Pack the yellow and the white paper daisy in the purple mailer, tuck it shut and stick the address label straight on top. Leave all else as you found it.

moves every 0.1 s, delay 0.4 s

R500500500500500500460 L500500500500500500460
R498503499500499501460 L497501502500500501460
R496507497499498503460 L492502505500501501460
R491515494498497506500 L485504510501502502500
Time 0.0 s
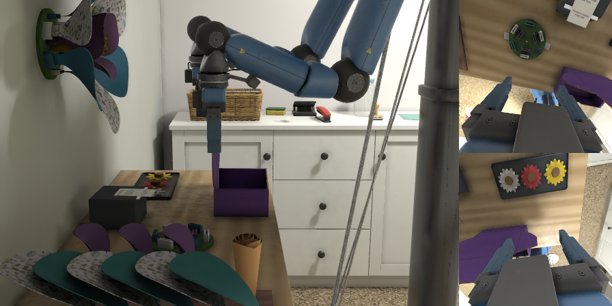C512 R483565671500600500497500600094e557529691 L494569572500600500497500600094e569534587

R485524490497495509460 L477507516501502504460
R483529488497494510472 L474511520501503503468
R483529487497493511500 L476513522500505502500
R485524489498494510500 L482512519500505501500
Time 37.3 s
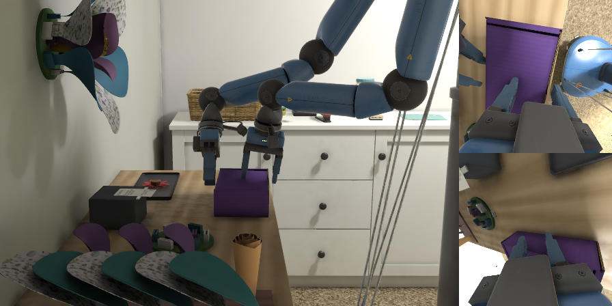C512 R489604632498586450502550586040e564525674 L521601630487597518599515494070e600538582

R499494506500485510500 L476487484502502510500
R499494506501485510500 L474486484502502512500
R499494505501485509500 L474487484503502512500
R499495505501485509500 L474489483503502512500
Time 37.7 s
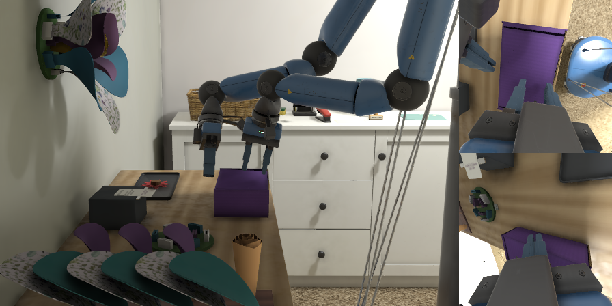C512 R488600634497586450483549585000e566526675 L517595627481596520598521494036e600538581

R499495506500485510500 L473491483502501512500
R500495507500485510500 L473494483502501512500
R499495506501485509500 L473496484503502512500
R499494506501485509500 L473499484503502512500
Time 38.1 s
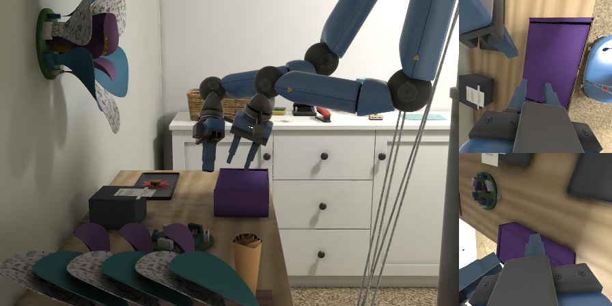C512 R488598636495586450457544579000e567527677 L506589620466591524593537492036e601538579

R500494506500485510500 L472502483503502512500
R501495506500485510500 L472505483503502511500
R501494506501485509500 L472509484502501511500
R502494506501485509500 L471511485502501512500
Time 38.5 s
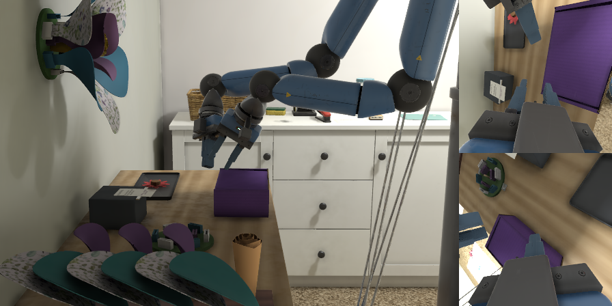C512 R487596639494586449434535566000e568528678 L494586613451582529584553491036e600538578

R504493507501485509500 L472513485502501512500
R506492509501484508500 L473513484501499511500
R507490510500484508500 L474511485500497510500
R508489510500485507500 L476508486499496510500
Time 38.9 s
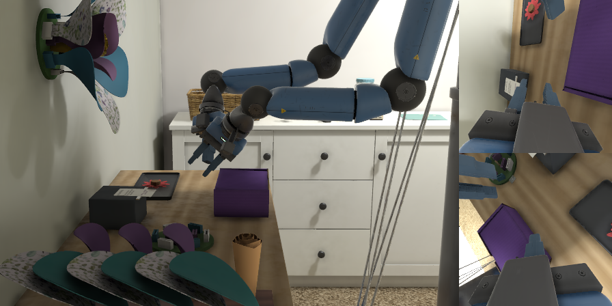C512 R487593642494585448416523549000e570529679 L481589605439571534573567492036e596537577

R509490510501485507500 L480506488499496508500
R508491510500487507500 L484504490499496506500
R506493507500491505500 L489502493499497504500
R504495504500494503500 L493501495499498502500
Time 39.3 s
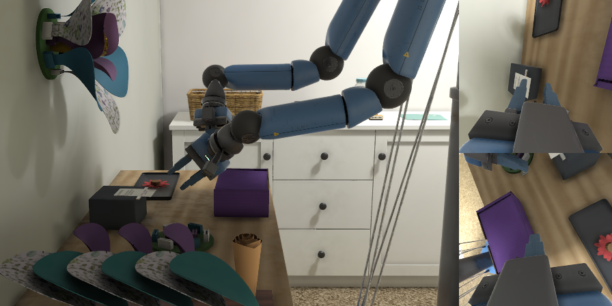C512 R490589646495585448404511527000e572530681 L469594598427559534561579493036e588535576

R501497502500497501500 L496501497
R500500500500499500500
R500500500
hold
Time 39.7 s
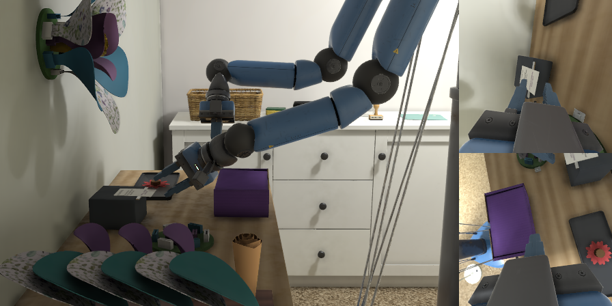C512 R493586650496585447400501508000e575531682 L461596594420552529553585495036e581533575

hold
hold
hold
L498500501
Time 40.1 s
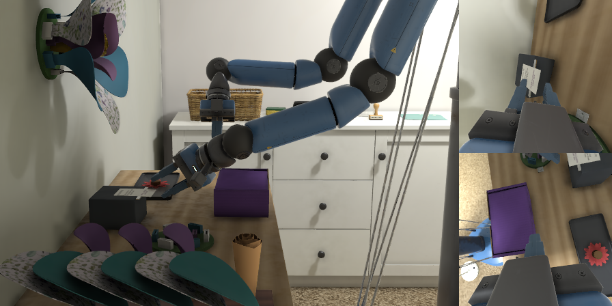C512 R493585650497585447400500505000e575531682 L460597593419552529553585495036e580532575

L495501502
L491502502
L488503502
L487503502
L488503502500500501464
L491503501
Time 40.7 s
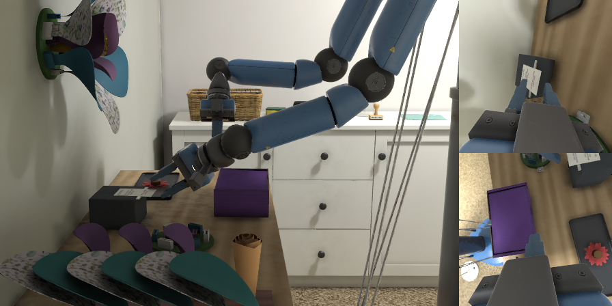C512 R493585650497585447400500505000e575531682 L459597594419552529553585495036e578532575

L494502501
hold
hold
hold
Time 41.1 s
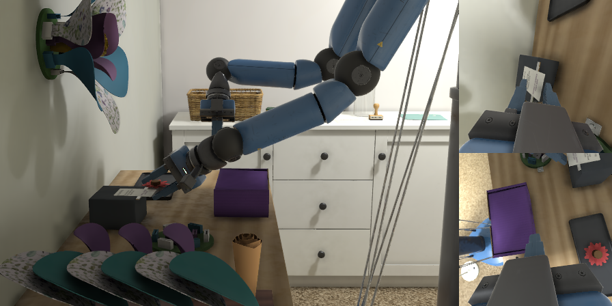C512 R493585650497585447400500505000e575531682 L454598595419551529552585495036e570528576

hold
hold
hold
L500494500
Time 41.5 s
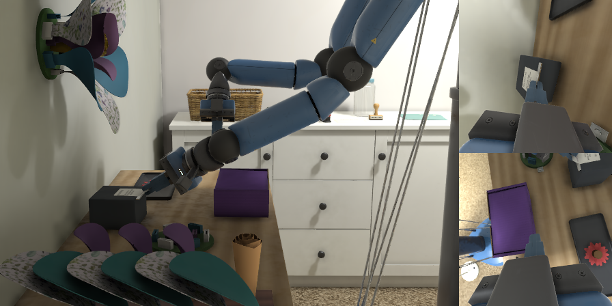C512 R493585650497585447400500505000e575531682 L452599595419551529552585495000e567526576

L502487500
L507479500
L513474501
L512471506
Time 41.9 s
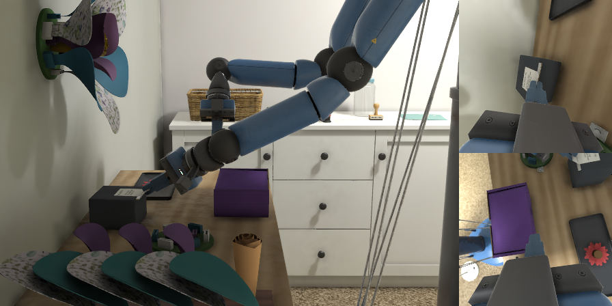C512 R493585650497585447400500505000e575531682 L452599595419551529552585495000e567526576

L511474512500500500500
L516483517
L524493519500499500500
L534499521
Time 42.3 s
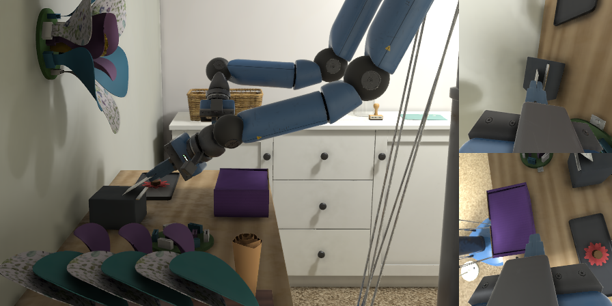C512 R493585650497585447400500505000e575531682 L455589595419551528552585495000e577531576

L542501524
L545501525500499500500
L544501525
L544502525
